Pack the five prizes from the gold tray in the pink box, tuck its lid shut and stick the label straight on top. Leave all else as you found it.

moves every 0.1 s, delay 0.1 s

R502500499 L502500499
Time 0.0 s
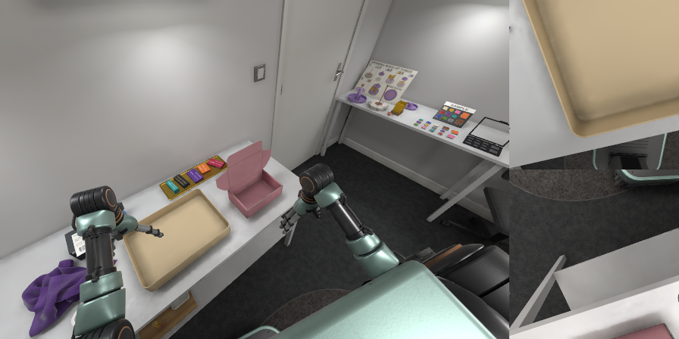C545 R545657339500600499408500462126t500425646i512574647m488574647e587625274 L402657319500600500593500538126t500575645i512426647m488426647e432622248 E478545

R503498500 L501497499
R503491499e487495504 L501490499e493487504
R503483499e487486503 L502482499e494478504
R503478499e487481504 L502477499e494473504
R503478499e487482504 L502477499e493474504
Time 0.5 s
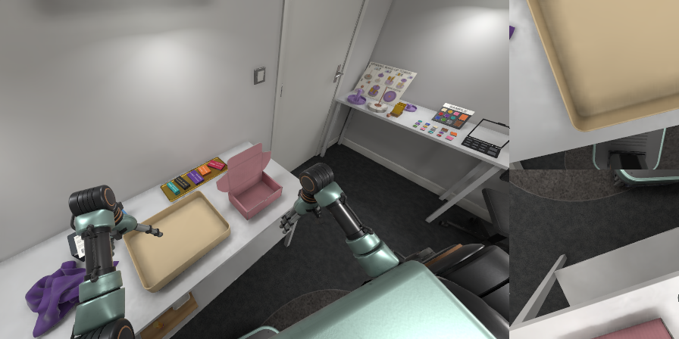C545 R545656339500600499408500462126t500425646i512574647m488574647e587626274 L402657319500600500593500538126t500575645i512426647m488426647e432623248 E478545

R503480499e486483503 L502480499e493475504
R503488500e485488502 L502487499e494480503
hold
hold
hold
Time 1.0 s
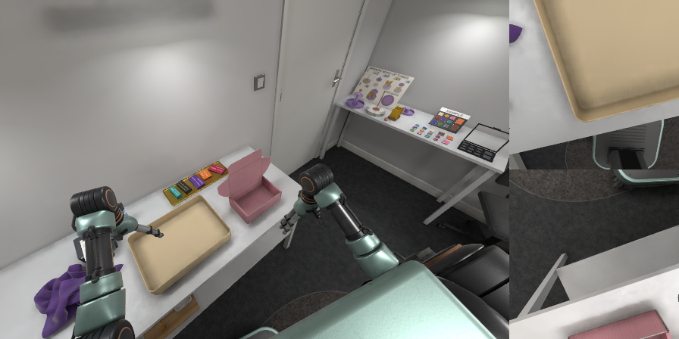C545 R545657339500600499407500462126t500425646i512574647m488574647e587625274 L402657319500600500593500538126t500575645i512426647m488426647e432622248 E478545

hold
E501500
E514508
E541524
E575543
E604559
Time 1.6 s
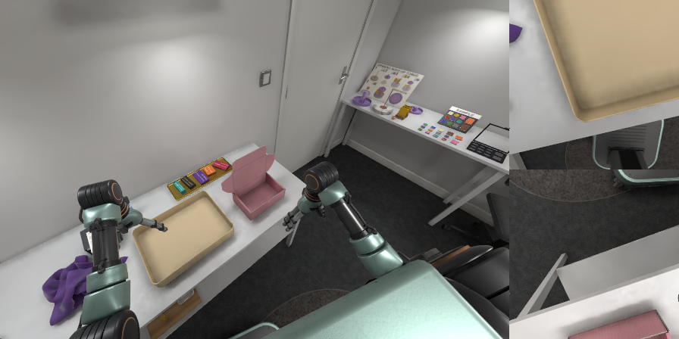C546 R548657338500600499406500465126t500425646i512574647m488574647e589624272 L404657322500600500594500535126t500575645i512426647m488426647e433622250 E479546

E618567
L501500499 E613564
E589551
hold
hold
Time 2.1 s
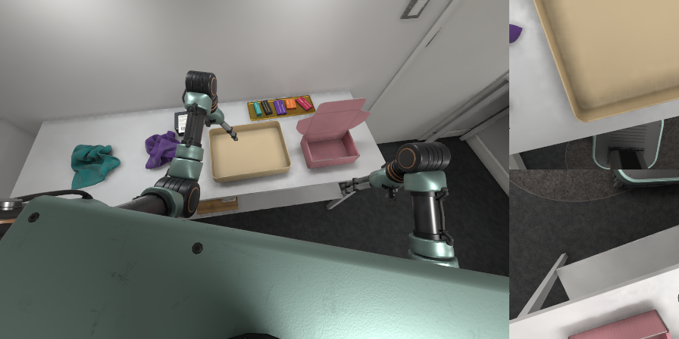C565 R599651300500600499402500521126t500425646i512574647m488574647e597618222 L470651365500600500598500479126t500575645i512426647m488426647e454616288 E512565

hold
hold
hold
hold
hold
R494505496502502504500t500506500i500494500m500494500 L491506499500504500500t500494500i500506500m500506500
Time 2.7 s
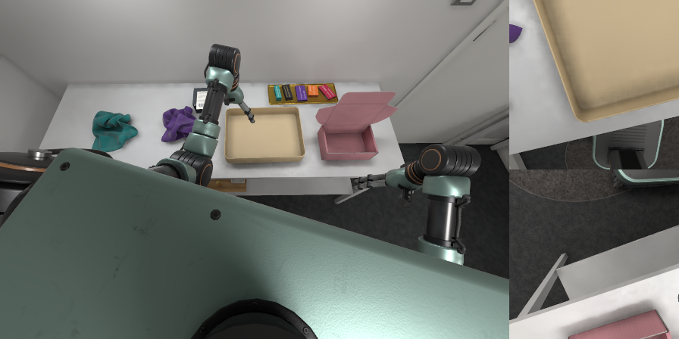C568 R604650292500600499404500529126t500425646i512574647m488574647e596618215 L481650368500600500596500470126t500575645i512426647m488426647e459615293 E517568

R486510494503505508500t500512500i500488500m500488500 L481511500499509501500t500488500i500512500m500512500
R477514492503508512500t500511500i500489500m500489500 L470516501498513501500t500488500i500512500m500512500
R471516491504510516500t500509499i500490499m500490499 L464518501498515501500t500490500i500511500m500511500
R470514489503512517500t500507500i500489500m500489500 L460519501498516500500t500493500i500511500m500511500
R470512488502513518500t500506500i500489500m500489500 L457518500498517500500t500495500i500511500m500511500
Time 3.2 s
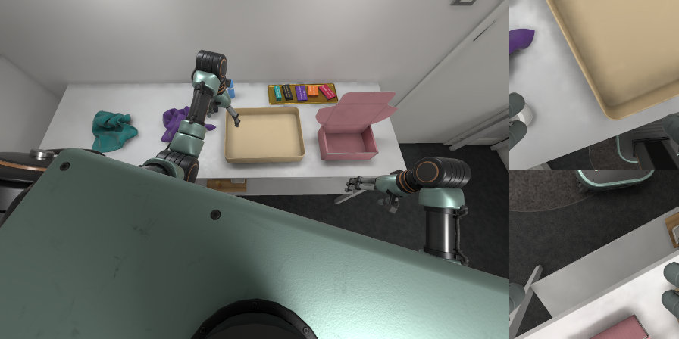C568 R593656290481598506411480540103t500439646i512559647m488559647e596617208 L468657369499600497588500452102t500561646i512441647m488441647e450616294 E517568

R470509488501514519500t500506500i500488500m500488500 L455516500499517500500t500495500i500511500m500511500
R471506488500514518500t500507500i500489500m500489500 L455514499498517501500t500494500i500511500m500511500
R471503488498515518500t500507500i500489500m500489500 L453513499498517500500t500492500i500511500m500511500
R473501488497515519500t500508500i500488500m500488500 L452511498498517500500t500492500i500504500m500504500
R475498489497515518500t500509500i500488500m500488500 L452508497499516500500t500491500i500505500m500505500
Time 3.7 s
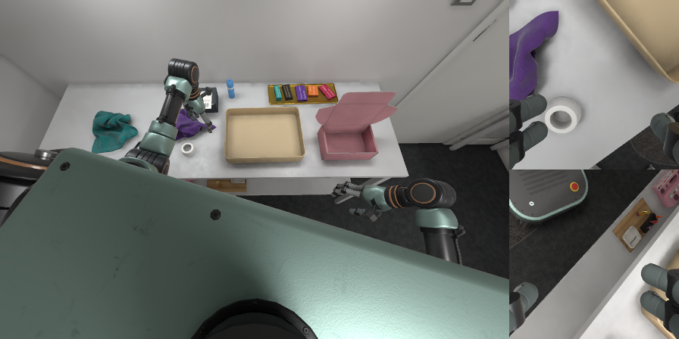C568 R577659286456589513432457559079t500448646i512544647m488544647e597614197 L446665370498600494571497430079t500553646i512456647m488456647e431615294 E517568

R478497489496515517500t500509500i500488500m500488500 L454505497499515500500t500491500i500504500m500504500
R479495489495515517500t500509500i500489500m500489500 L452503496499515499500t500496500i500500499m500500499
R481495489494515517500t500509500i500495500m500495500 L452500496499515499500t500494499i500508499m500508499
R483493490493515517500t500512500i500496500m500496500 L451497496499515500500t500498500i500502500m500502500
R485492491492515517500t500512500 L453495496500514500500t500492499i500506500m500506500
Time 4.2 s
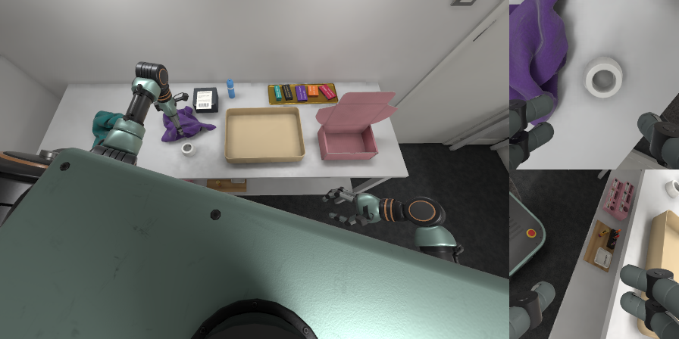C568 R563656281433571523471447580048t500462646i512528647m488528647e598609187 L417667369497600492545494411061t500541646i512463646m488463646e413609293 E517568

R487492492492515517500t500504499i500495499m500495499 L453492496500514500500t500498500i500498500m500498500
R488492492491515517500t500513496i500488497m500488497 L452490495500514500500i500498500m500498500
R490492493491515516500t500504499i500497499m500497499 L454487495501514500500
R492491493490515516500t500511498i500495499m500495499 L453484496501513500500
R494491493489515516500t500497502i500506502m500506502 L454482496501513500500
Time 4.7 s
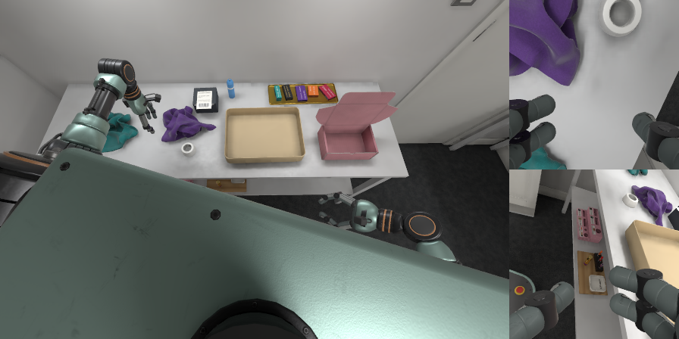C568 R556651278422553533510458590027t500476644i512520645m488520645e599604180 L392662368495600493521494402059t500538646i512463646m488463646e397599291 E517568

R495492494489514515500 L456480496502513500500
R497493495489514515500 L458477496502513501500
R499494495489514515500 L459475496502513502500
R500495495489513514500i500501500m500501500 L462474496503512502500
R501495496490512512500 L466475496503511501500
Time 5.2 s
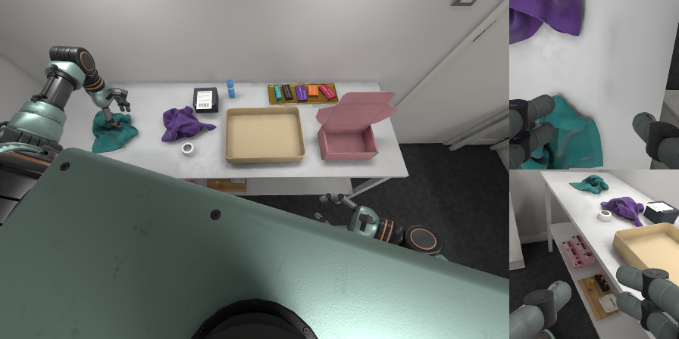C568 R553646277419539544542485590034t500474646i512525647m488525647e600599174 L369651368493600497496497400059t500538646i512462646m488462646e385586289 E517568

R501496496493509509500 L472478496502509501500
R502498496495506506500 L480484496502507501500
L490490496
R502500498499501501500
hold
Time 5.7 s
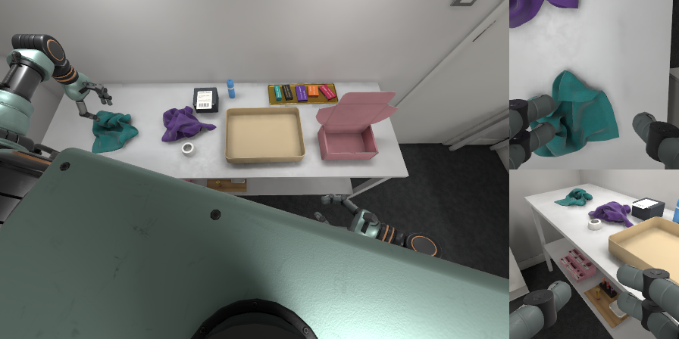C568 R553644277421535550553500585035t500474646i512525647m488525647e601596171 L358643369492600501484500401059t500538646i512462646m488462646e380576288 E517568

hold
L500499495
hold
R502501496
R502501495
R503501495
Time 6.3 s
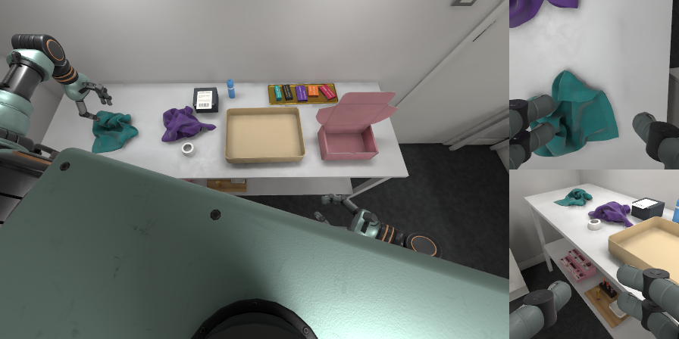C568 R553644277421535550554500584035t500474646i512525647m488525647e601596171 L358643369492600501484500401059t500538646i512462646m488462646e380576288 E517568

hold
hold
hold
B501499498
B503495490
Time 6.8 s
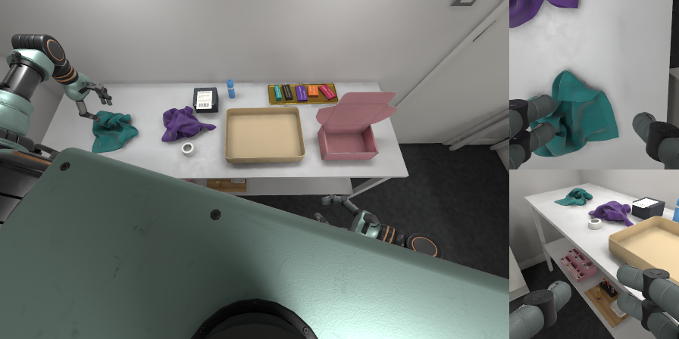C568 R553645276421535550554500584035t500474646i512525647m488525647e602595171 L358643369492600501484500401059t500538646i512462646m488462646e380576288 E517568

B507489475
B511481459
B515474447
L505497497 B518468436
B519466430
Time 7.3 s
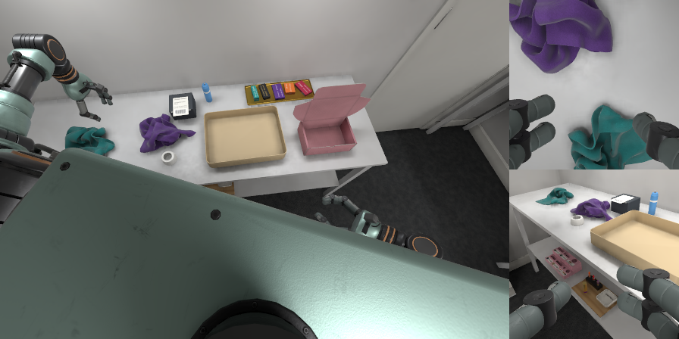C568 R554644276421535550554500584035t500474646i512525647m488525647e602595173 L359643369492600501484500401059t500538646i512462646m488462646e378576285 E517568

B519465426
B518466428
B517469435
B515473442
B513478453
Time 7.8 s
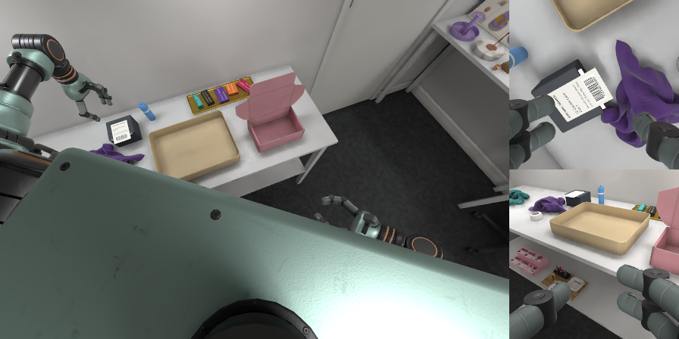C568 R553645276421535550554500584035t500474646i512525647m488525647e601595170 L358643368492600501484499401059t500538646i512462646m488462646e379576287 E517568

B509485468
B504493485
B504499490
B512503483
R500500498 B524504468
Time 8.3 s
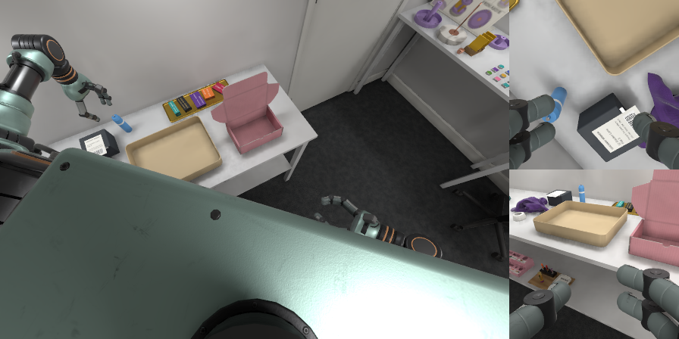C568 R553645276421535550554500584035t500474646i512525647m488525647e600595171 L357642369492600501484500401059t500538646i512462646m488462646e378576288 E517568

B535504453
B543504441
L505500502 B549504433
B552504428
B553504426
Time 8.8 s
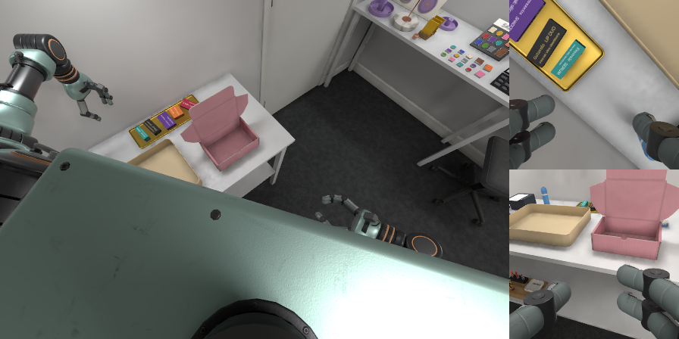C568 R554645276421535550554500584035t500474646i512525647m488525647e602596171 L359643369492600501484500401059t500538646i512462646m488462646e378577281 E517568

B548504432
L501497493 B543504438
L501497493 B535504449
B526503463
B515501478
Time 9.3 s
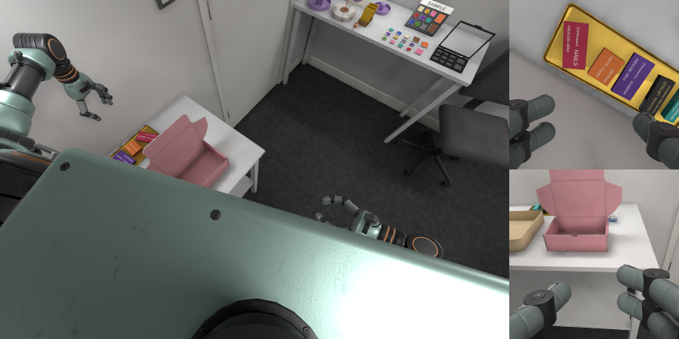C568 R555644276421535550554500584035t500474646i512525647m488525647e605595171 L360643369492600501484499401059t500538646i512462646m488462646e381576285 E517568

hold
R506501496
hold
hold
hold
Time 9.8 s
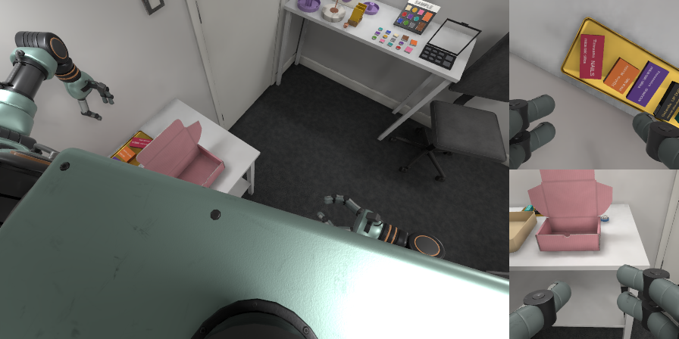C568 R556644278421535550554500584035t500474646i512525647m488525647e605595174 L361642370492600501484500401059t500538646i512462646m488462646e382577290 E517568

hold
hold
hold
L502497496
hold
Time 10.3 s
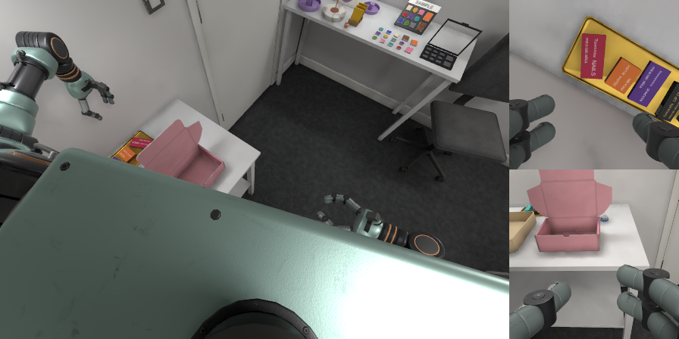C568 R557644278421535550554500584035t500474646i512525647m488525647e606595174 L361643370492600501484500401059t500538646i512462646m488462646e383577290 E517568

R502501497 L501499496
R502503498 L501502496
R502508498e491514498 L501506497e505512506
R502514498e492520498 L501512497e505519506
R502520498e492525498 L501518496e505525506
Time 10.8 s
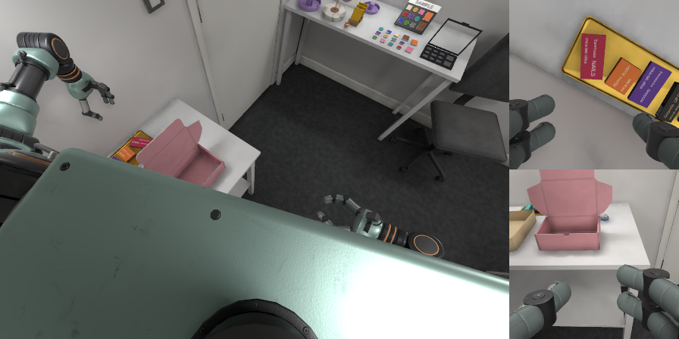C568 R557645278421535550554500584035t500474646i512525647m488525647e605595174 L361643370492600501484500401059t500538646i512462646m488462646e384576290 E517568

R502524497e488529498 L501522496e506527506
R502527497e485532498 L501525497e507529507
R501527497e485531499 L501524497e507529507
R501524498e489529498 L501522497e506527506
R502522498e491527498 L501520496e505526506
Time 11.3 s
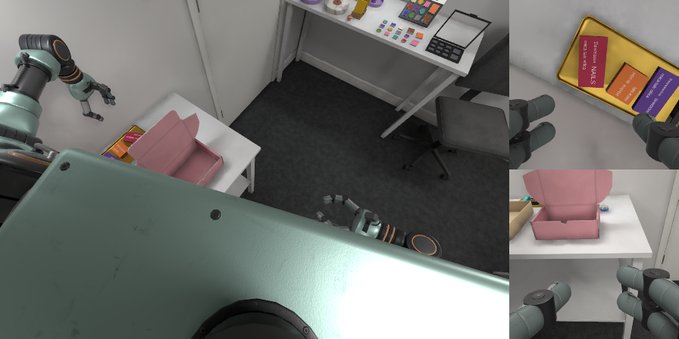C568 R557646278421535550554500584035t500474646i512525647m488525647e604597174 L361644370492600501484500401059t500538646i512462646m488462646e384578291 E517568

R502522497e491527498 L501520496e505526506
R502521497e492525498 L502519497e505525506
R501521497e491526498 L501519497e505525506
R501521498e491526498 L501519497e505525506
R501522498e491527498 L501520497e505525506
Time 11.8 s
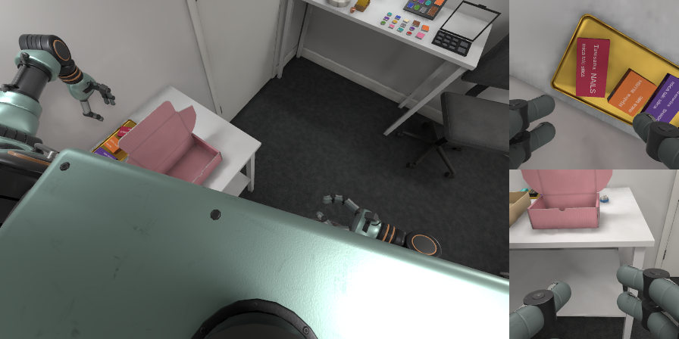C568 R556646278421535550554500584035t500474646i512525647m488525647e603596174 L361644370492600501484500401059t500538646i512462646m488462646e384577291 E517568

R502521498e492526498 L501520497e505525506
R502520497e493524498 L501518497e505524505
R502521497e493524498 L501518497e505524505
R501521498e492525498 L501518497e505524505
R501521498e492526498 L501519497e505525505
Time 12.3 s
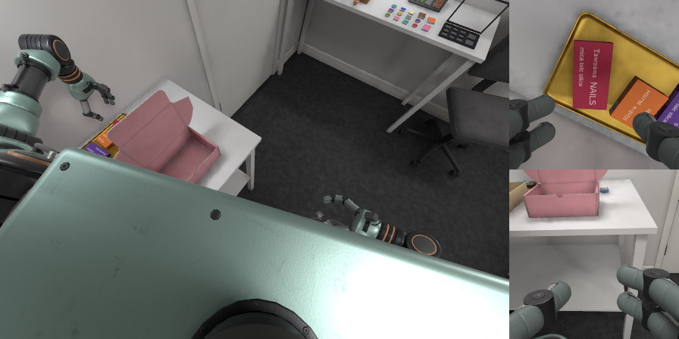C568 R556646278421535550554500584035t500474646i512525647m488525647e603596174 L361644371492600501484500401059t500538646i512462646m488462646e384577291 E517568

R501519498e495524498 L501517497e504524505
R501515498e499519498 L501513497e503521504
R502509498e497513498 L501506496
R502503497 L501501496
hold
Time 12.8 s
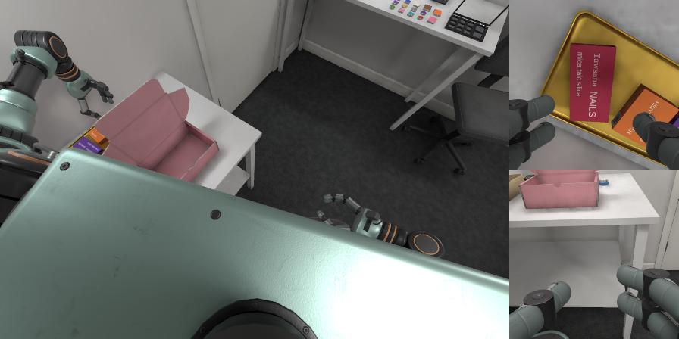C568 R556644278421535550554500584035t500474646i512525647m488525647e605596174 L361642370492600501484500401059t500538646i512462646m488462646e383577291 E517568

hold
hold
hold
L499512499t500501500i500499500m500499500
L497524501501501501500
L498531501
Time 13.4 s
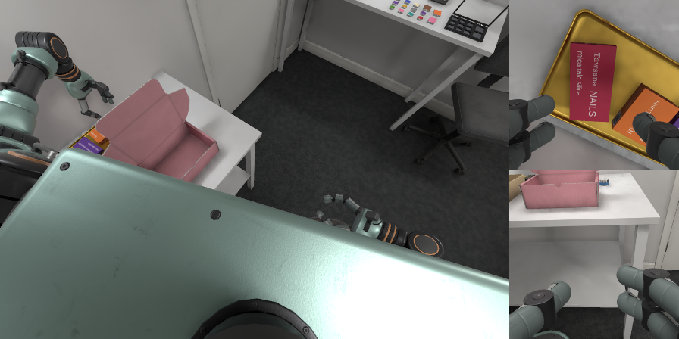C568 R556644278421535550554500584035t500474646i512525647m488525647e605596174 L360644371492600501484500401059t500539646i512462646m488462646e384578291 E517568

L498529500t500501500
L499525498
L501520497
L502517497
L502515497
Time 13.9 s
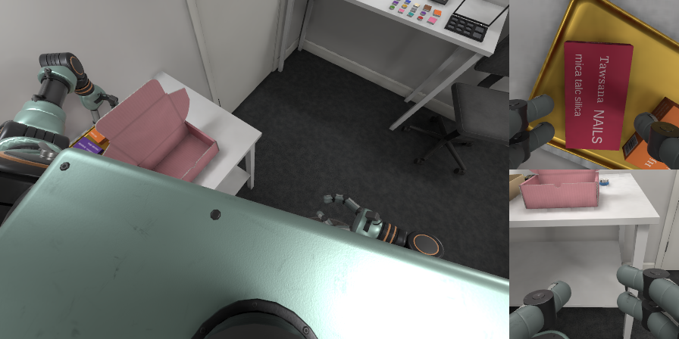C568 R556644278421535550554500584035t500474646i512525647m488525647e605596174 L359659372492600502483500401061t500540646i512462646m488462646e391586295 E517568

L501509496
L501502496500500500500
hold
hold
Lt500496500i500504501m500504500
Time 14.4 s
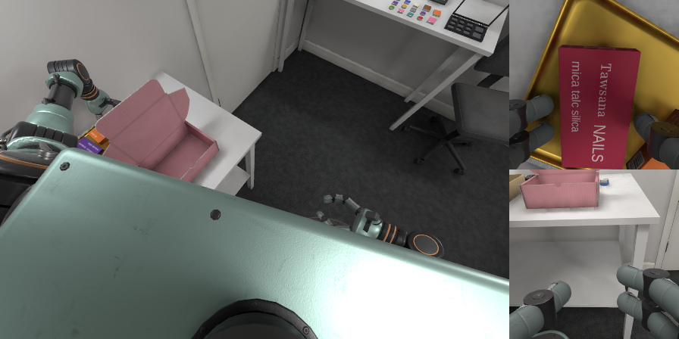C568 R556644278421535550554500584035t500474646i512525647m488525647e604596174 L359663372492600502483500401061t500540646i512461646m488462646e393588297 E517568

Lt500493500i500506501m500506500
Lt500496499i500503500m500503500
Lt500493499i500507500m500505500
Lt500491498i500509499m500507499
Lt500492499i500509499
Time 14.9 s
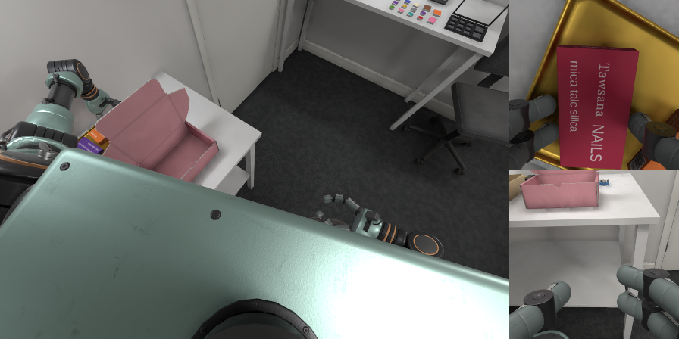C568 R556644278421535550554500584035t500474646i512525647m488525647e604596174 L359663372492600502483501401052t500534645i512464646m488466646e393588297 E517568

L501498495t500493499i500508499m500508499
L501488496t500493499
L501474497t500492499m500508499
L501458497
L501449495500499500500
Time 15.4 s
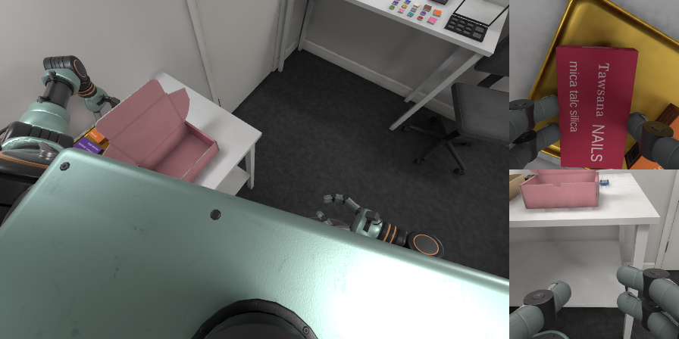C568 R556644278421535550554500584035t500474646i512525647m488525647e605596174 L359660372492600501483500402048t500532645i512467646m488468646e391586295 E517568

L502445495500497500500
L504450495500496500500
L504459496500496500500
L503469496500497500500
L503484496
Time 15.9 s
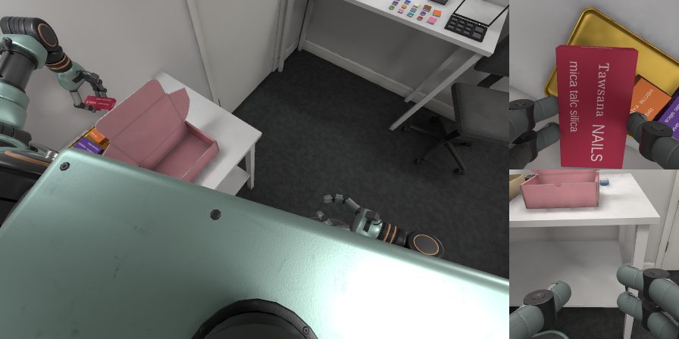C568 R556644278421535550554500584035t500474646i512525647m488525647e605596174 L360633372491600501487500401048t500532645i512467646m488468646e382573292 E517568

L502494496
hold
hold
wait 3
L501499495
hold
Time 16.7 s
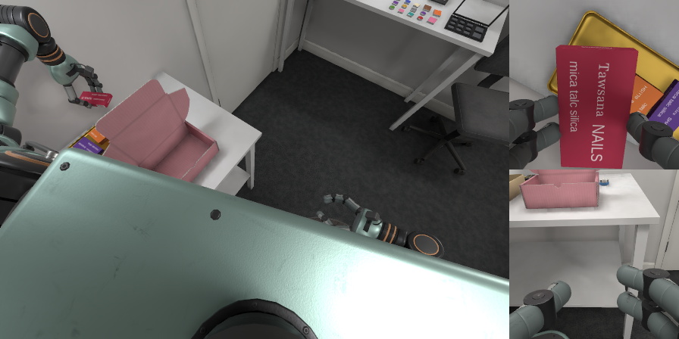C568 R556644278421535550554500584035t500474646i512525647m488525647e605596174 L361630371491600501488500401048t500532645i512467646m488468646e381571291 E517568

L501499496
L501499497501499500500
hold
B500495505
B501486515
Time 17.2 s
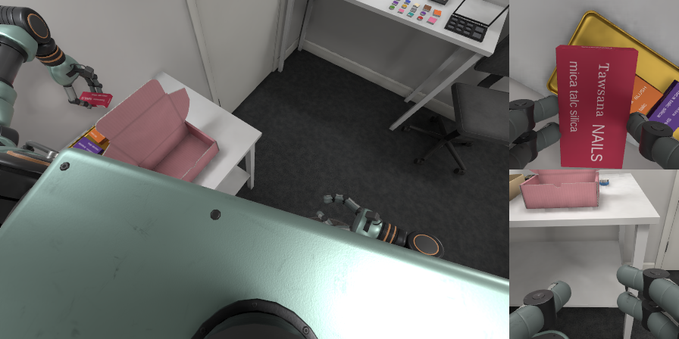C568 R556644278421535550554500584035t500474646i512525647m488525647e605596174 L361630371491600501489500401048t500532645i512467646m488468646e380570291 E517568

B502474527
B503464536
B503453547
B505445556
B505440562
